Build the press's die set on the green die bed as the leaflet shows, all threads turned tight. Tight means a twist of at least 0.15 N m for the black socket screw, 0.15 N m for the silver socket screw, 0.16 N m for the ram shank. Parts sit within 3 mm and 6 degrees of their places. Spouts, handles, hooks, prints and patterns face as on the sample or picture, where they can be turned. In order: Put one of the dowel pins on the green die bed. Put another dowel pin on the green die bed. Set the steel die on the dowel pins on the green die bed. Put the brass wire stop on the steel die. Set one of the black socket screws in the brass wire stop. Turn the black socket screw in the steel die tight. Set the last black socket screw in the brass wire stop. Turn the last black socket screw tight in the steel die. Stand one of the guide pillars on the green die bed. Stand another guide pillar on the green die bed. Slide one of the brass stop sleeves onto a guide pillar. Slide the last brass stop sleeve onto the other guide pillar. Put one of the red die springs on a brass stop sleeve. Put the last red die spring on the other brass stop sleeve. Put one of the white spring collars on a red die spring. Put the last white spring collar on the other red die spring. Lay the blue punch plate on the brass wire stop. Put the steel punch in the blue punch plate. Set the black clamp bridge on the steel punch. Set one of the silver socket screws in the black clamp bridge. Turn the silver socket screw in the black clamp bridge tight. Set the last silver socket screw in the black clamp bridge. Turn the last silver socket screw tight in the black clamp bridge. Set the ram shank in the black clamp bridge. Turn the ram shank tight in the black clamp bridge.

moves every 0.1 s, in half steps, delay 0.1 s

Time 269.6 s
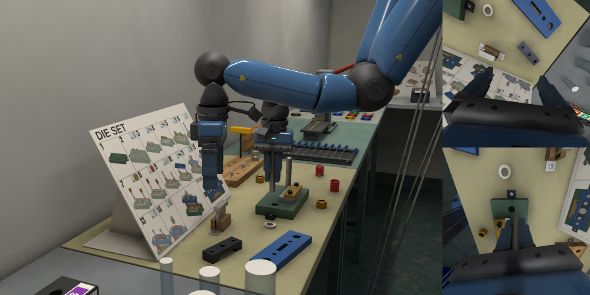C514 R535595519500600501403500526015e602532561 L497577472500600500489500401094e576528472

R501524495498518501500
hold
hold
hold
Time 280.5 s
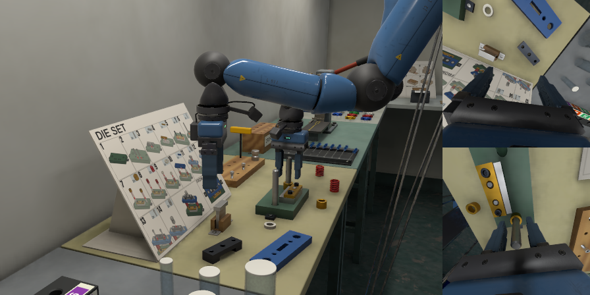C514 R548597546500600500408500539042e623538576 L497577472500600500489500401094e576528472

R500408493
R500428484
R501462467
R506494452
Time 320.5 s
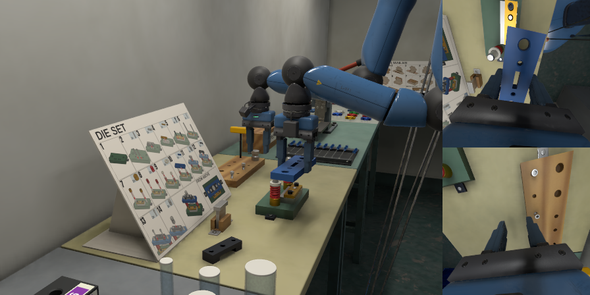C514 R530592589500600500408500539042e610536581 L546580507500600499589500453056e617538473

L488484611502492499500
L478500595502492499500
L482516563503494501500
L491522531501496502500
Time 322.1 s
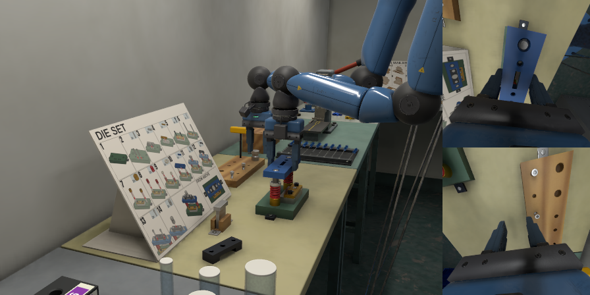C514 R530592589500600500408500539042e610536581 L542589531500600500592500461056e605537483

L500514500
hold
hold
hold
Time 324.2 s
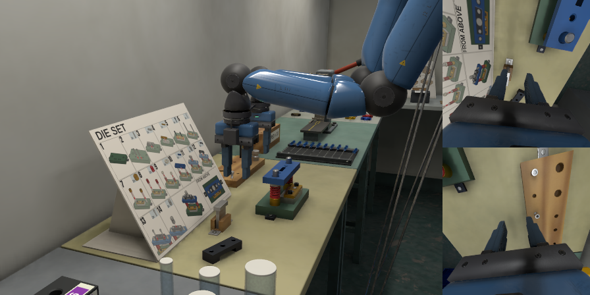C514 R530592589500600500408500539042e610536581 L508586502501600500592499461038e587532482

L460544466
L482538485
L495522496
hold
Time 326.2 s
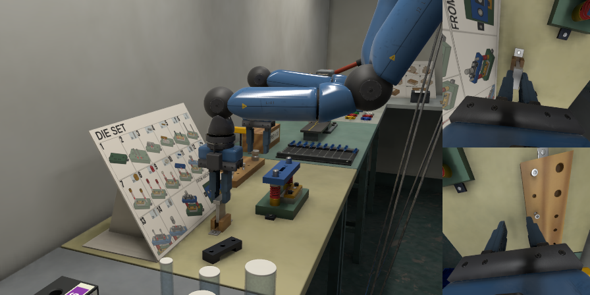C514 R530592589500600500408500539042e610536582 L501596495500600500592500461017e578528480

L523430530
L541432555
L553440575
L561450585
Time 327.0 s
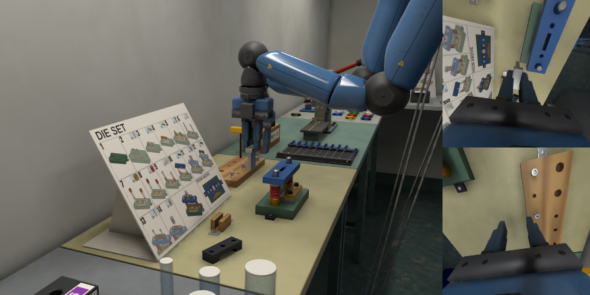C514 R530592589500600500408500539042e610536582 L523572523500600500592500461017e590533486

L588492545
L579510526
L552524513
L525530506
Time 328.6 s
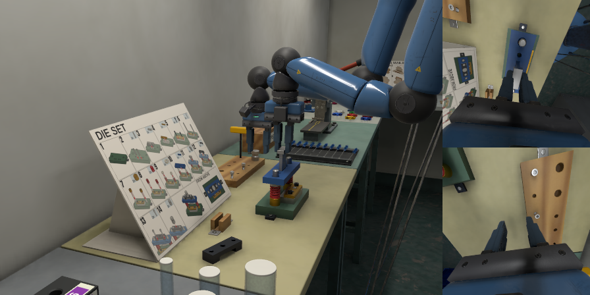C514 R530592589500600500408500539042e610536581 L542577532500600500592500462017e604536484

hold
hold
hold
L500520500
L500542500
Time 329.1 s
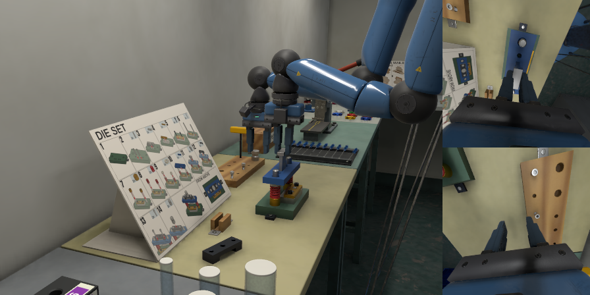C514 R530592589500600500408500539042e610536581 L542578532500600500592500462017e604536484

L502550499
L502544499
L500526500
hold
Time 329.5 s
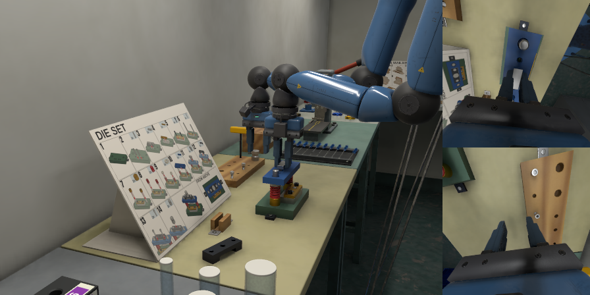C514 R530592589500600500408500539042e610536581 L542588532500600500592500462017e605537483

hold
hold
L500504500499500498515
hold
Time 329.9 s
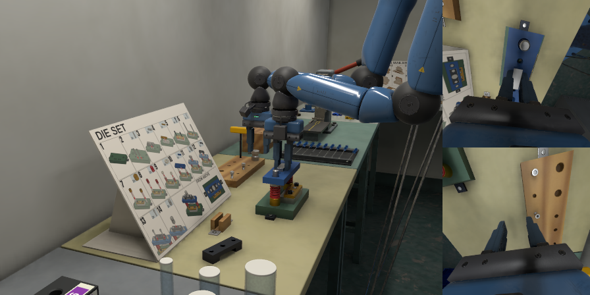C514 R530592589500600500408500539042e610536581 L542589532500600500592500462017e605537483

L502504499500500500500
hold
L500498500500500500520
L499474498500502500500
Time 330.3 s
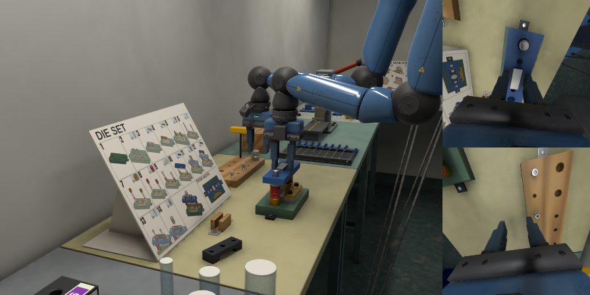C514 R530592589500600500408500539042e610536581 L542589532500600500592500462032e605537483

L496448493500504500500
L484446474500508500500
L473456451500510500500
L459478425500510500500
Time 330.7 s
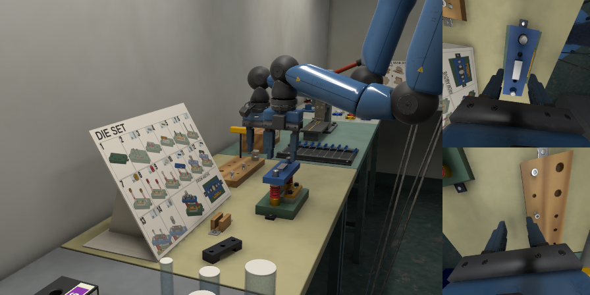C514 R530592589500600500408500539042e610536582 L540581529500600500591500458052e604536483

L447498406500512500500
L443514399500512500500
L442526402498510501500
L443534403498510501500
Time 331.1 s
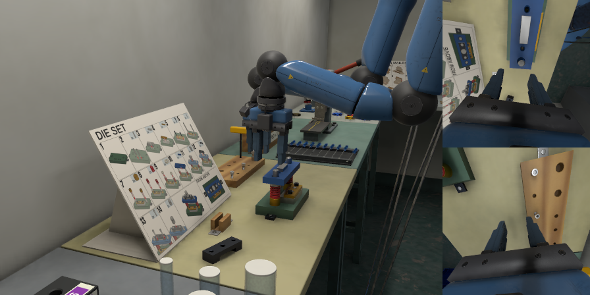C514 R530592589500600500408500539042e610536582 L530579510500600501587500451052e602536479

L445538402498512501500
L446542404498512501500
L446544404498512501500
L443544403498510501500
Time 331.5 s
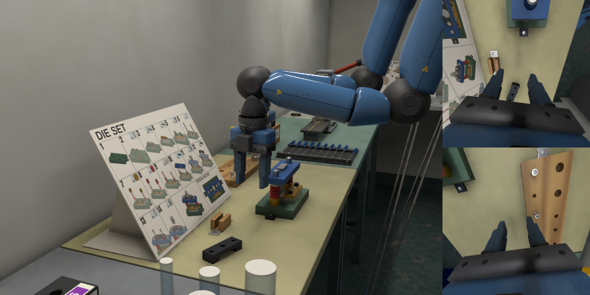C514 R530592589500600500408500539042e610536582 L517587488500600501582500443052e596535476

L445544407500510500500
L451548415500512500500
L458550427498512501500
L474546453498510501500
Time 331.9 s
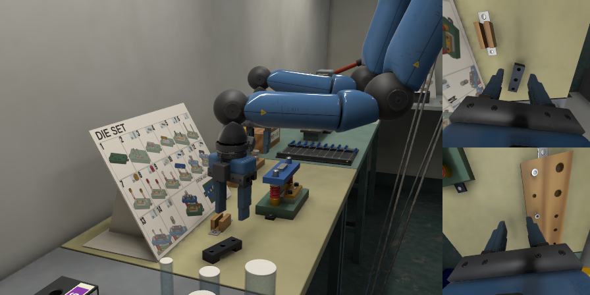C514 R530592589500600500408500539042e610536582 L506598468501600501577500437052e585532471

L487538480499506503500
L495522496499504503500
hold
hold
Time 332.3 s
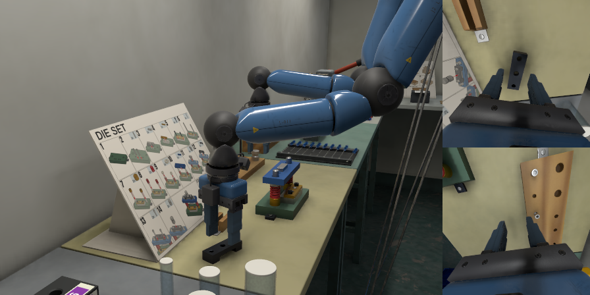C514 R530592589500600500408500539042e610536581 L502606461500600501574500432052e579529469

hold
L502518499
L501534497
L499536498
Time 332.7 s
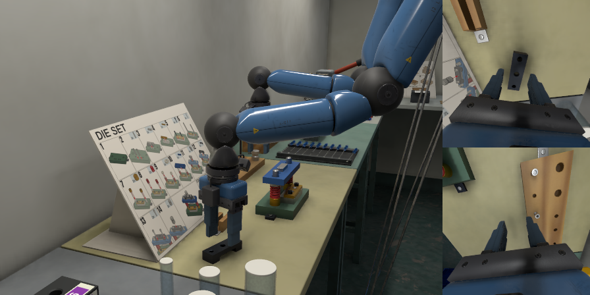C514 R530592589500600500408500539042e610536581 L502607461500600500574500432052e579529469

L498528501500500500460
L500516500500500500460
L500504500498500501460
L500498500498500501460
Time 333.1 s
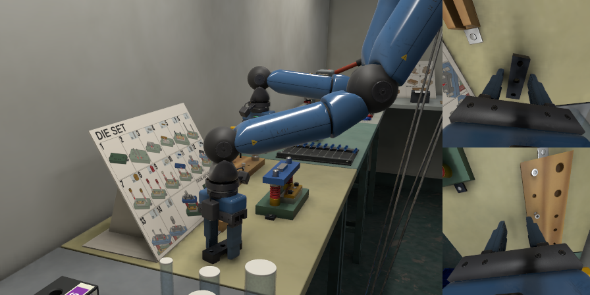C514 R530592589500600500408500539042e610536581 L502614461500600500574500432047e576528468

L503498501500500500468
hold
L500496500
L502474503500498500500
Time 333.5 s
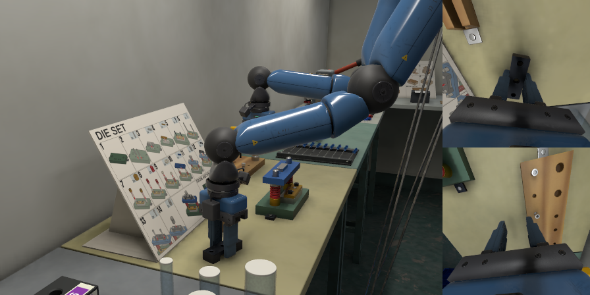C514 R530592589500600500408500539042e610536581 L502614461500600500574500432030e577528468

L506448510500494500500
L518432533500492500500
L533422557500490500500
L545428578500490500500
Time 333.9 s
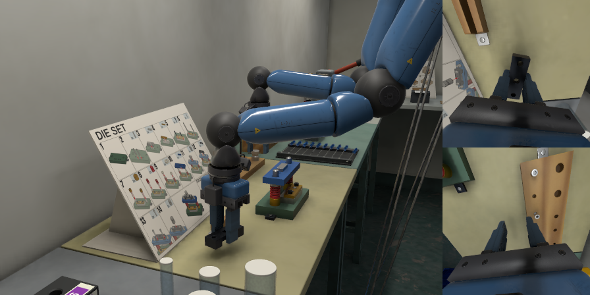C514 R530592589500600500408500539042e610536581 L504605465500600500576500435030e582531470

L553438590502490499500
L556444595502490499500
L554446596500490500500
L554448596499488498500
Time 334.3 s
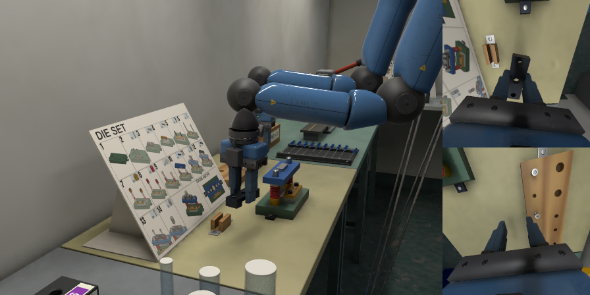C514 R530592589500600500408500539042e610536582 L515590483499600500581500441030e594535475

L554450596501488497500
L556452599502490499500
L557460601502490499500
L559472604502490499500
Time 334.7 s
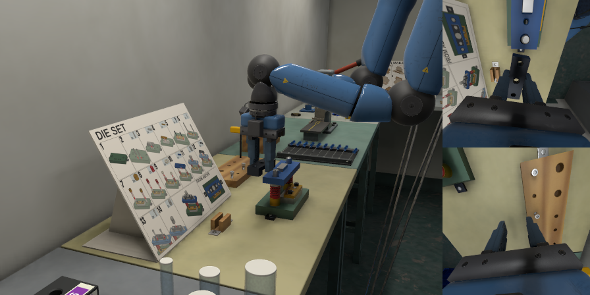C514 R530592589500600500408500539042e610536581 L527579505500600500586500448030e601536479

L558486603500490500500
L549510587500490500500
L537530569502490499500
L523540542502490499500
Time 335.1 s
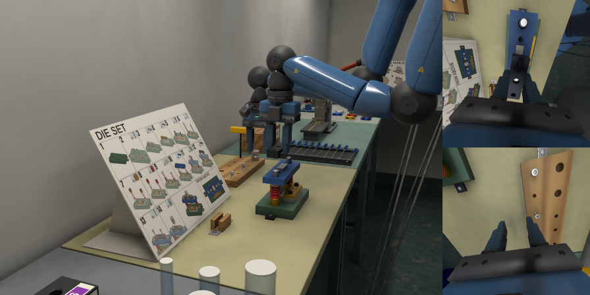C514 R530592589500600500408500539042e610536582 L539576526500600499589500455030e604536483

L510540517502492499500
L502524503
L500506500501498502500
hold
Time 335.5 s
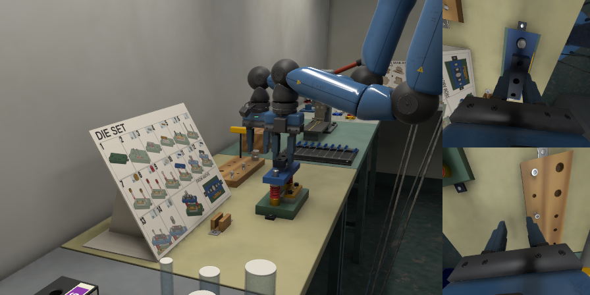C514 R530592589500600500408500539042e610536581 L542584531501600500592499460030e605536483

hold
hold
hold
L499500498
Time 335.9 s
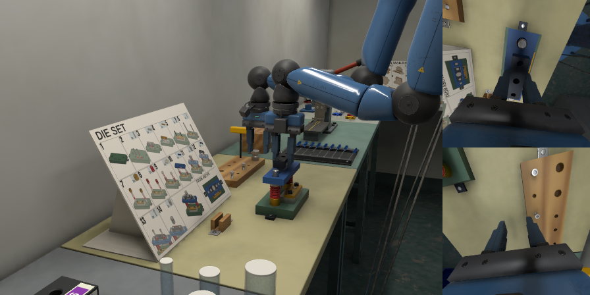C514 R530592589500600500408500539042e610536581 L542584532500600500592500461030e605537483

L499502498
L499502498
L500502500
L500504500
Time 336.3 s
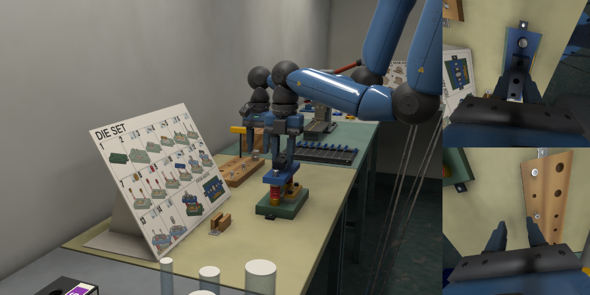C514 R530592589500600500408500539042e610536581 L542585531500600500592500461030e605537483

L500508500
L502514499
L502514499
L501508502
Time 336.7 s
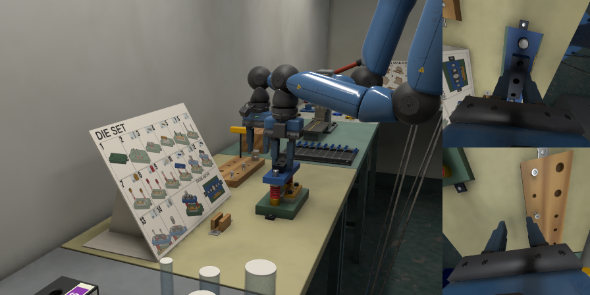C514 R530592589500600500408500539042e610536581 L542588531500600500592500461030e605537483

hold
hold
hold
R487502510500458500486 L500504500500500500514
R477504516500416500500 L500500500
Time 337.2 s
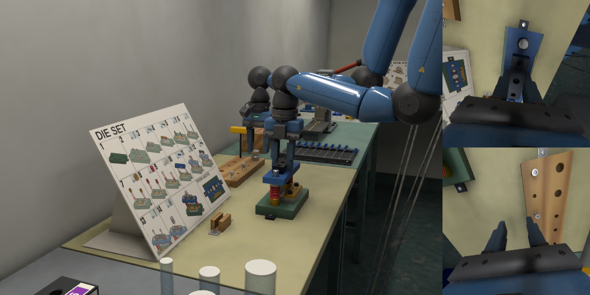C514 R530592589500600500408500539042e610536581 L542588531500600500592500460030e605537483

R474506518500402500500 L500482500
R475506520500402500500 L503460498
R475506520500402500500 L519454493
R475508517500402500500 L541464482
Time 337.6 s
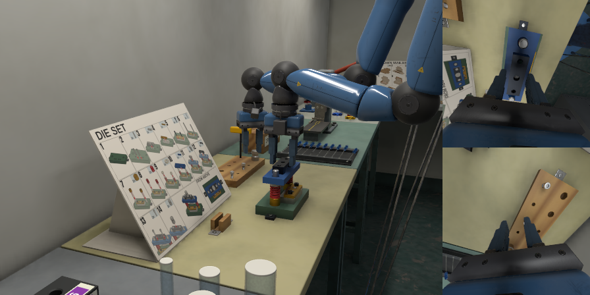C514 R525594593500600500404500471028e604534583 L542584531500600500592500460044e605537483

R479512515500402500500 L570480469
R481516514500404500500 L594492459
R487522510501418502500 L607498453
R493522504501438502500 L609502452
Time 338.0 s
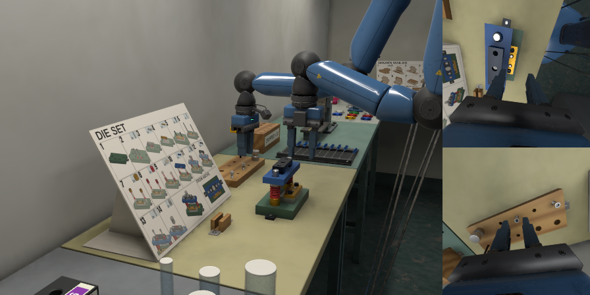C514 R519597597500600500450500414028e598532585 L556579525500600500592501461044e616538475

R498514501500466500500 L609504452
R500504500500488500500 L609504452
L604508455
L594514459
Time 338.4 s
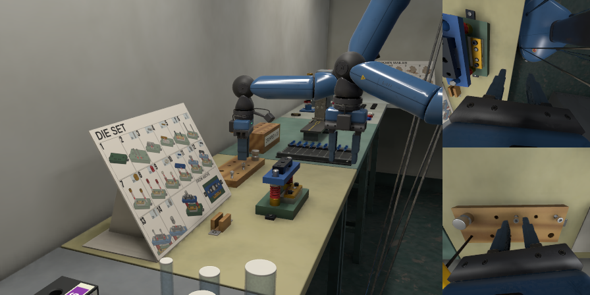C514 R519600597500600500477500403028e597531585 L581579514499600500592501461044e634536456

L568522470
L541528482
L518520491
L505508497
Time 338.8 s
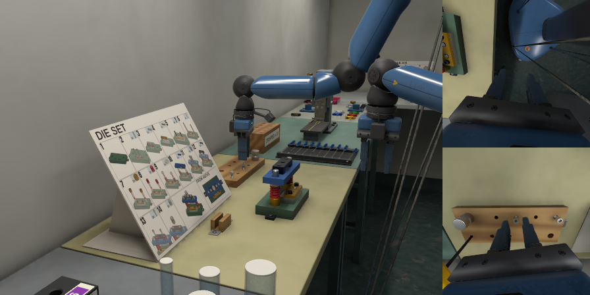C514 R519600597500600500477500403028e597531585 L596584508499600500592501460044e639530440

hold
hold
R500512500
R500524500
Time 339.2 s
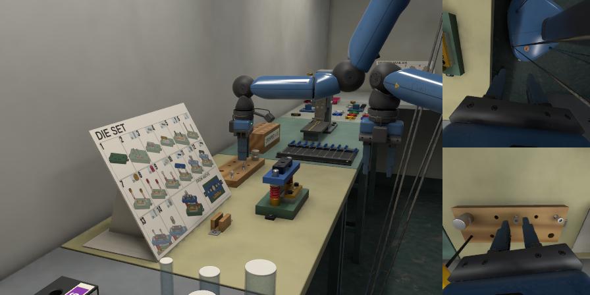C514 R519600597500600500477500403028e597531585 L597585507500600500592500461044e640529439

R500524500
R500520500500500500472
R498512501
hold
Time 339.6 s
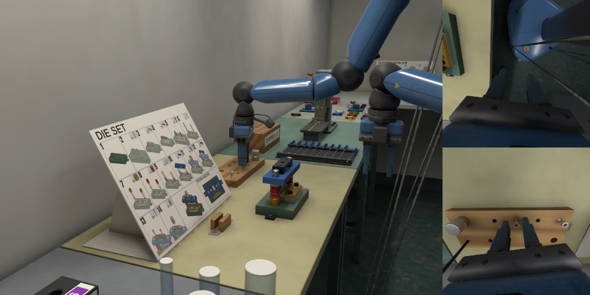C514 R519605597500600500477500403028e596531585 L597585507500600500592500461044e640529439

hold
hold
hold
R500496500
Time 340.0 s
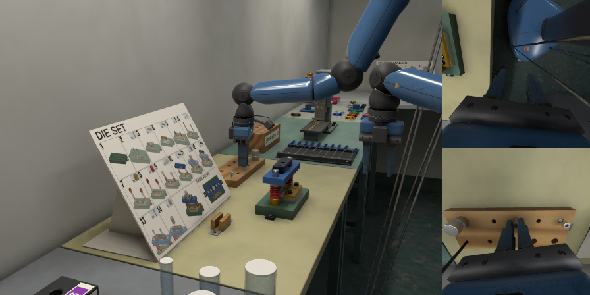C514 R518606597500600500477500403012e596531585 L597585507500600500592500460044e639529439

R500480500
R502462499500494500500
R503444493500458500500
R506430487500420500500
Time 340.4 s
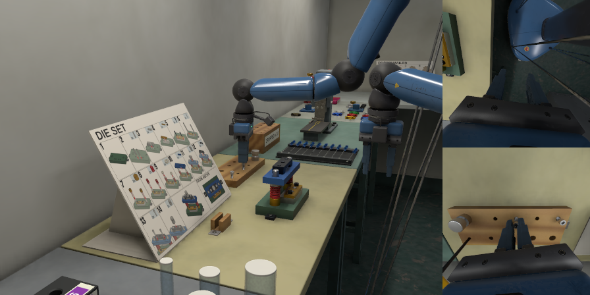C514 R518601597500600500479500402011e597531585 L597585507500600500592500460044e640529439

R514430473500400500500
R522438456500394500500
R529452440500392500500
R533466431501392497500
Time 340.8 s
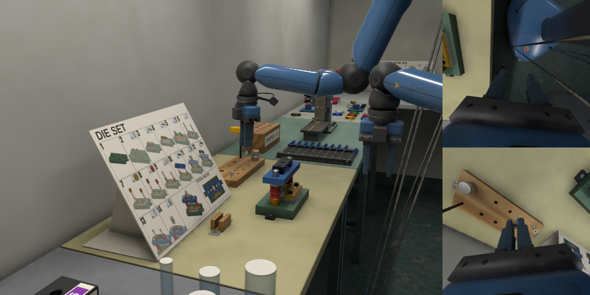C514 R521586591499600500548501412011e601533583 L597585507500600500592500460044e640529439

R535474427501392497500
R534476425500392500500
R534478425500392500500
R534478425499392498500
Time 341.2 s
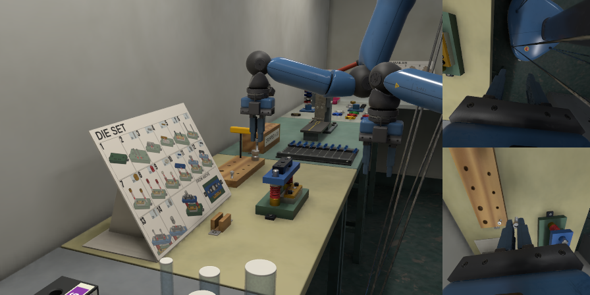C514 R529580575499600501597501477011e608535579 L597585507500600500592500460044e640530439

R535478427499392498500
R535478427500392500500
R536480424500392500500
R534480425499392498500
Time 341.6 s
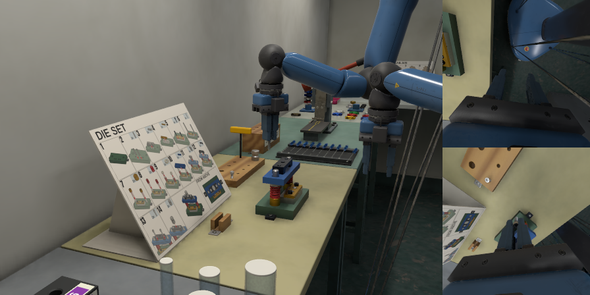C514 R537575559499600501582500557011e613536575 L597585507500600500592500460044e640530439

R533486428499392498500
R532496434499394498500
R521510454499406498500
R510520478498422501500
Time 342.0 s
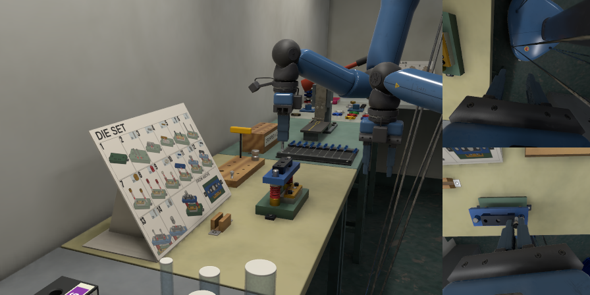C514 R544572543500600501513499599011e615536572 L597585507500600500592500460044e640530439

R505516492498454501500
R502506499
R500500500500498500500
hold
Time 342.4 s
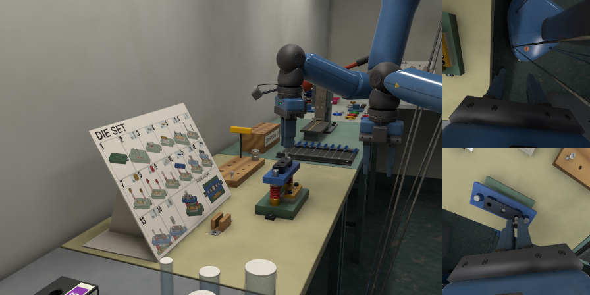C514 R546575540500600500476500597011e616537572 L597585507500600500592500460044e639529439

hold
R500500500
R500504500
R500508500
R500512500
